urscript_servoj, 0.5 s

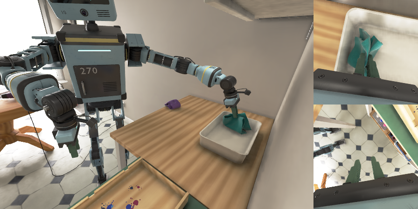R joints 99 13 -98 60 93 -82 -42, 566 -93 117, -9 1 -100, 100 -2 -9, 28. L joints 74 64 -62 40 72 -58 5, 489 767 100, 26 30 -92, 50 -86 -14, 8. Torso joints 485. Base. Camera 1065 55 510, -86 30 -41, 32 95 2
servoj([1.7237, 0.2241, -1.7141, 1.0463, 1.6295, -1.4252, -0.7293]) # right
rq_move(190) # right
servoj([1.2838, 1.1250, -1.0746, 0.6966, 1.2569, -1.0143, 0.0879]) # left
rq_move(237) # left
set_torso([0.485])
set_base([0.000, 0.000, 0.0000])

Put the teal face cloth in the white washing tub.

servoj([1.7293, 0.2273, -1.7129, 1.0536, 1.6292, -1.4269, -0.7251]) # right
servoj([1.2944, 1.0177, -1.2265, 0.7394, 1.1500, -0.9568, 0.3279]) # left
rq_move(253) # left
set_torso([0.484])
set_base([0.000, 0.000, -0.0002])
